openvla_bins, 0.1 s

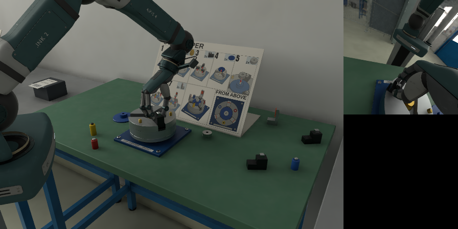R -41 0 922, 12 96 24, -91 20 -35, 18, tips 15 31 124, 23 63 125, 6 64 125. Base. Camera 505, -3 -90 -43

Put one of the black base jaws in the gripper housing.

129 129 127 128 130 129 9 128 128 128 128 128 128 128 128 128 128 128 128
